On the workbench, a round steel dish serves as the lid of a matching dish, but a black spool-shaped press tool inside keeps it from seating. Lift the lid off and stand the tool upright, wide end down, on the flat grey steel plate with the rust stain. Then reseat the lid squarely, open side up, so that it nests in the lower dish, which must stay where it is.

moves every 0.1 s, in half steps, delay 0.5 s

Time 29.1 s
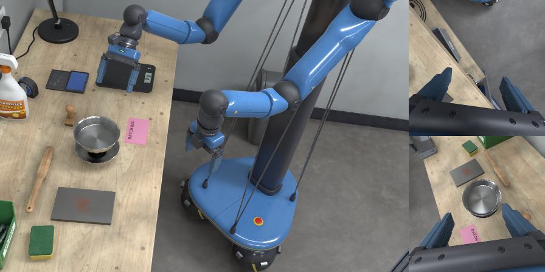C546 R464775557480576438405501532094e537763633 L536784498500600500568500427094e598751542

hold
R503486494500500503500 L496500499499496504500
R504464484503500508500 L490504499497490509500
R507440473504502513500 L483508497497484514500
R511422463506504514460 L476510496496478518500
R512410456506506517460 L473510493497474520500
R512402453506508517460 L470512493499472524500
R512400453504508516460 L470512493500472525500
R512400453503510514473 L470512496503472523500
R511400455501512510500 L470510496504472521500
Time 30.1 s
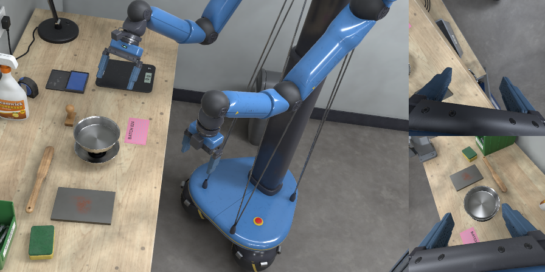C546 R465766553474576440406494533094e536761630 L533785497492600498575504434094e599752543

R511400455503514508500 L470510496506470523500
R512406456501514507500 L472512495506470523500
R514414460501514504500 L472512495507472521500
R510432470503512503500 L472510495510472521500
R507452479501510501500 L472510495511472520500
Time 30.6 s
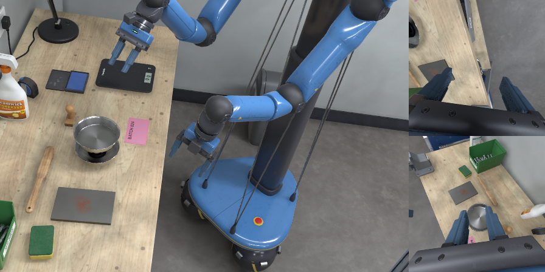C546 R468739540459574446411479540034e532753615 L525789495473596494587522456094e602755545

R504472490 L473510496511472520500
R500488497 L472510497513472521500
L472510497514472520500
L473510496516472518500
R501500501 L473508496517472520500
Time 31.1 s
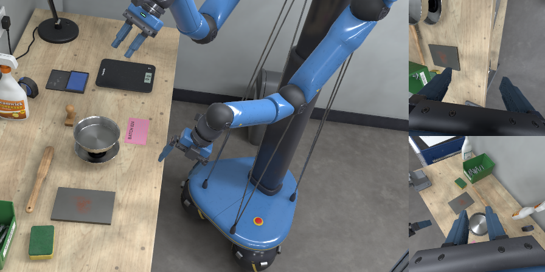C546 R471716529449573454418474550034e530737598 L517792494456590491589542483094e605757546

L474510495519472518500
L474510495517474517500
L474508495517474517500
L475510497519474518500
L475508497520474517500
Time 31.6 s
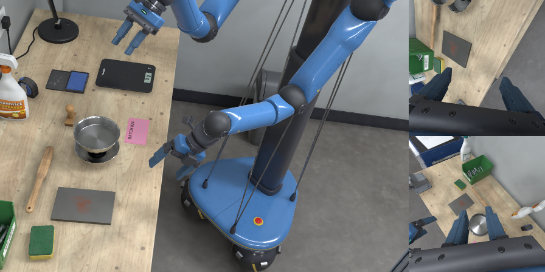C546 R471714529448572454418474552034e530734595 L509795493444582489581557514094e605758547

L476508496520474517500
L476508496520474517500
L479510496521476515500
L479508496518480513500
L483506497514484511500
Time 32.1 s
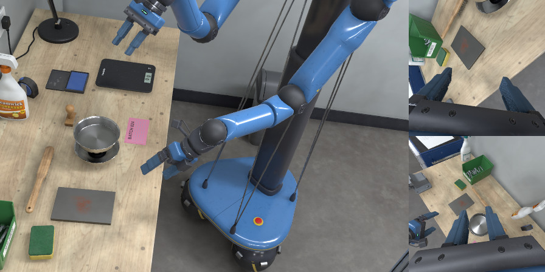C546 R471714528448572454418474551034e530735596 L502798491434574487563564544094e605757547

L489504500510488507500
L494502500506494503500
L499498499501498501500
hold
L501500501
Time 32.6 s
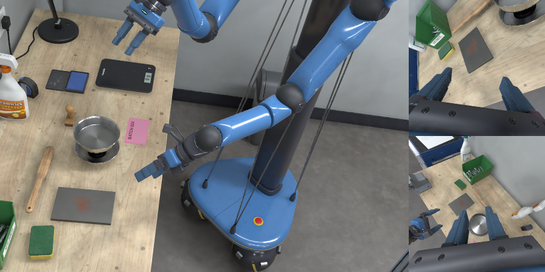C546 R471714528448572454418474551034e530735596 L495801490427567485542561567094e603756546

hold
hold
hold
R500500500
R500504500
R501506501e501508499 L500498500e500510500
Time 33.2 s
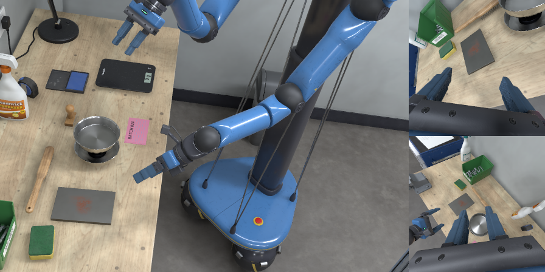C546 R471714528448572454418474551034e530735596 L494801490426565484537559571094e602755546

R501510501e501512499 Le501514501
R500512500e501514499 Le501516501
R500514500e501516499 Le501516501
R500518500e501518499 Le501520501
R500520500e501520499 Le501522501
R501522501e500524500 Le500524500
R501524501e500526500 Le500526500
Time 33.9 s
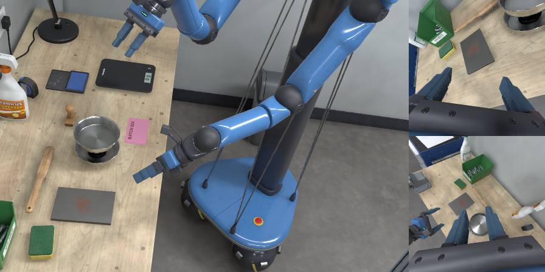C546 R471716529448572454418474551034e530736596 L494801490426565484537559571094e602757546

R500526500e500528500 Le500528500
R500528500e500530500 Le499530499
R500532500e500532500 L500498500e499530499
R500534500e500534500 Le499532499
R501536501e501536499 Le497534497
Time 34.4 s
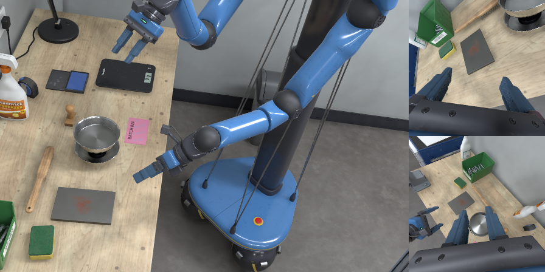C546 R471722529448572454418474551034e530742596 L494801490426565484537559571094e602763546

R501536501e501538499 L500498500e497534497
R500538500e500540500 Le496534496
R500540500e500542500 Le496534496
R501542501e501542501 L500498500e494536494
R501542501e501542501 Le494534494
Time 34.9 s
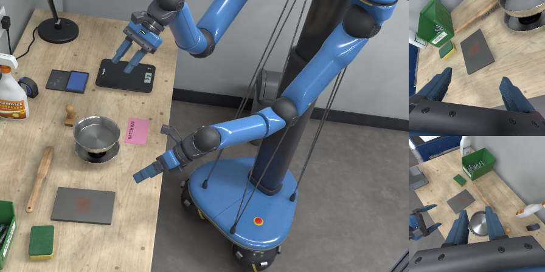C546 R471731528448572454418474551034e530750596 L494801490426565484537559571094e602771546

R500544500e501542501 Le494532494
R500544500e501544501 Le491532494
R500546500e501546501 Le491534494
R500544500e501546501 Le490532493
R500542500e501544501 Le490532493
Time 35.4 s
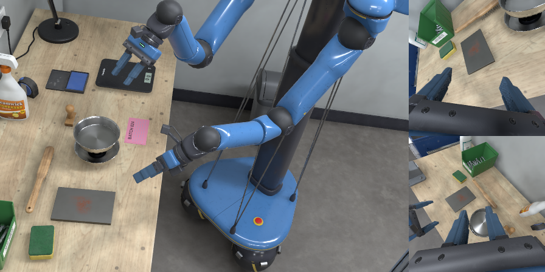C546 R471742529448572454418474551034e530761596 L494801490426565484537559571094e601781545

R501542501e501542501 Le490530493
R501540501e500540500 Le490530493
R500538500e500540500 Le490528493
R500538500e500540500 Le490528493
R500540500e500542500 Le489528492
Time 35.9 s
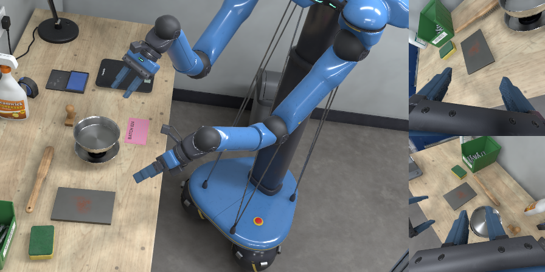C546 R471755528448572454418474551034e530773596 L494801490426565484537560571094e599790543

R501542501e500544500 Le489528492
R501540501e500542500 Le489528492
R500540500e500540500 Le489526492
R500540500e500540500 Le489524492
R501538501e500540500 Le489524492
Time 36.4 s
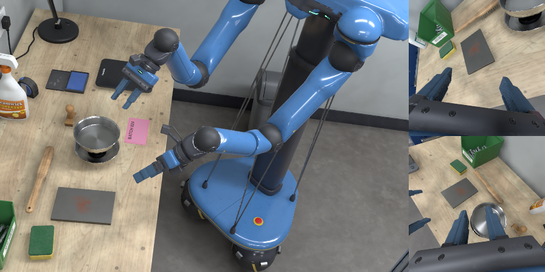C546 R471766528448572454418474551034e530785596 L494801490426565484537560571094e596798541

R501536501e501540499 Le487524490
R500536500e500538497 Le487524490
R500534500e500538497 Le487522490
R500532500e499536496 Le489522492
R500530500e500532497 L500500500e489520492
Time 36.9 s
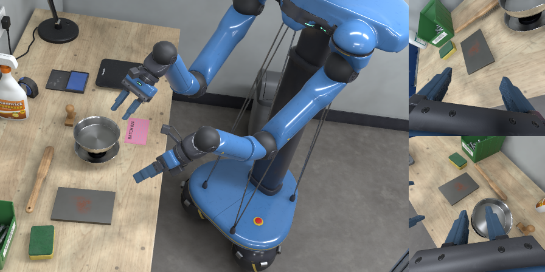C546 R471777528448572454418474551034e530796596 L494801490426565484537560571094e592805539

R501526501e500530500 Le491516494
R501524501e500526500 Le491512494
R500524500e501524501 L501500501e494512494
R500522500e500522500 Le496510496
R500518500e500518500 Le496508496
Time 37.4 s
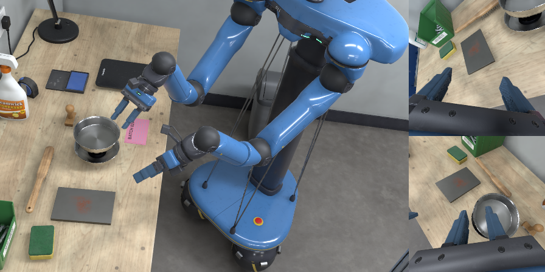C546 R471787528448572454418474551034e530807596 L494801490426565484537559571094e589811536

R501514501e500516500 Le496508496
R501512501e500514500
R500510500e500510500
R500506500e500508500
hold
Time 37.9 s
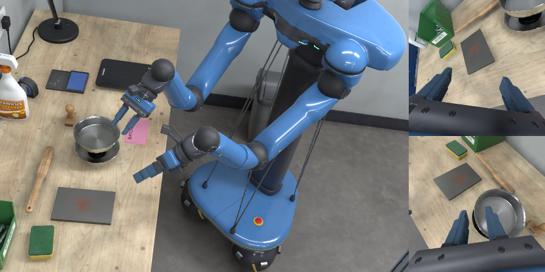C546 R471794528448572454418474551034e530814596 L494801490426565484537560571094e587815535

hold
R500500500
hold
hold
R497516497
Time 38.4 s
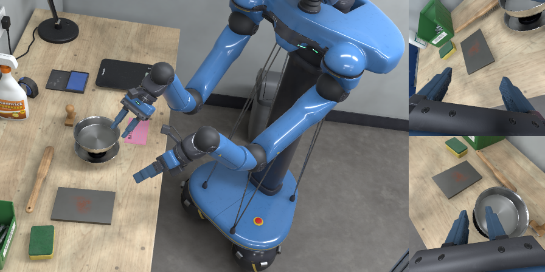C546 R471796528448572454418474551034e530817595 L494801490426565484537559571094e586816534

R493530493
R489538492
R487538490
R490532490
R493524493499502501466
R497516497
R499506499
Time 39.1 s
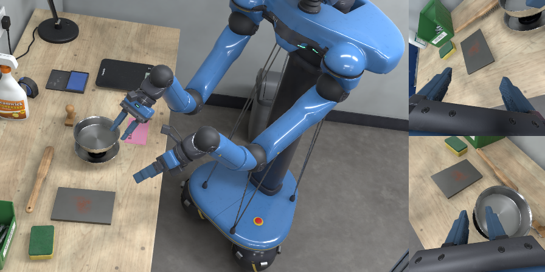C546 R470800528448572454418474551034e530818596 L494801490426565484537559571094e586816534

hold
R500500500
hold
hold
hold
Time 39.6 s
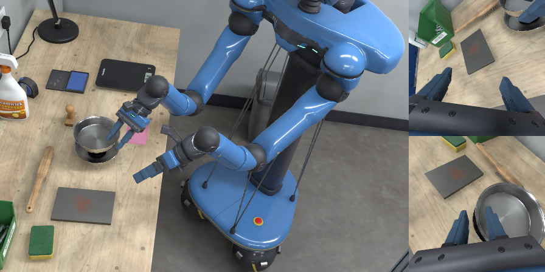C546 R468808525448572455419474552033e531822598 L494801490426565484537559571094e586816534

hold
R501476501501500501500
R501452501503500503500 L499500504501500501480
R501426499504498507500 L486500520509496503500
R500408503504500510500 L471502538514494506500
R489406517504504510500 L457502558521492507500
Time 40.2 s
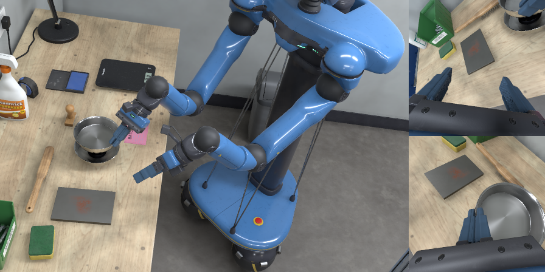C546 R468808525448572455419474552004e531822598 L494801490426565484537559571094e586816534

R471418533506506508500 L444504574528490508500
R450452554503512506500 L437504581533488507500
R431484573500516503500 L436506585534486505500
R426498581500518503500 L436506585534486503500
R427498580501518501500 L438506583535488501500
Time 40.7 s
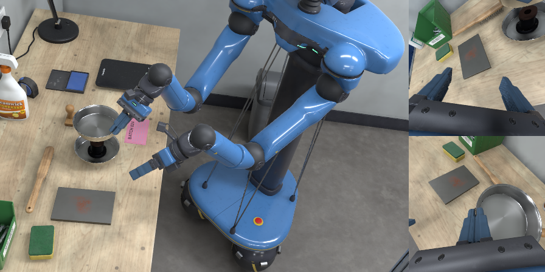C546 R467791526445571457420469552004e529813593 L490802495425565487533554577086e584816536

R437496573501518501500 L440504581534488500500
R445496561500516503500 L441508577533488498500
R459496547500510503500 L447512568530488496500
R473498533501506501500 L455520554524490496500
R487496516501504501500 L468526533514494497500
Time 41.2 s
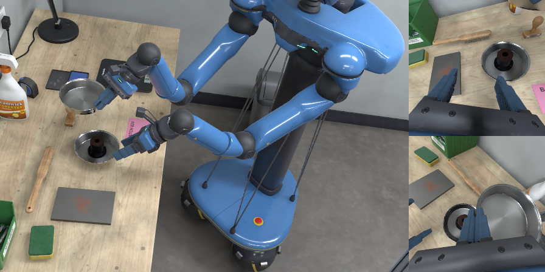C546 R451783543438570466429466561004e520807596 L472803518423564498521528594074e577814545

L480528514506498500500
L493516501
L500504500
L501498499500500500500
hold
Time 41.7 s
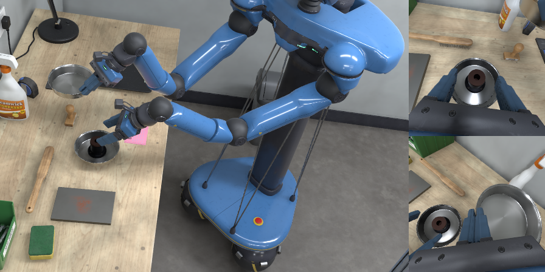C546 R439783556434570473435466568004e512807603 L457808536425565507511502599074e569807553

hold
hold
hold
L503498500
R503496503
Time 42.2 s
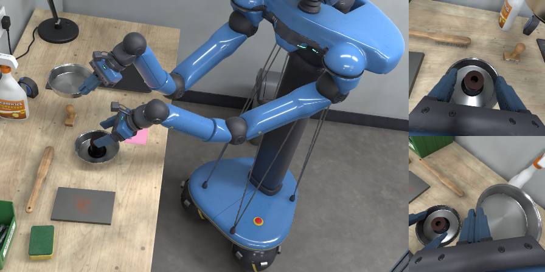C546 R439783556434570473436466569004e512807603 L455811537425565508510500599074e569806554

L501498501
R501496501
L501498501
L499506501
L492520500
L486532500
L483536500
L484534502500498500500
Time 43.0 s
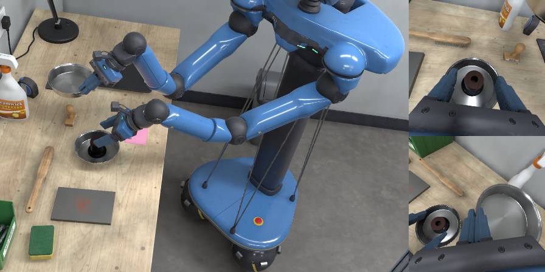C546 R439783556434570473436466569004e512807603 L455811537425565508510500599074e569806554

L489528500
L493518501500500500460
L496508501500500500460
L499502501500500500460
L501500501500500500460
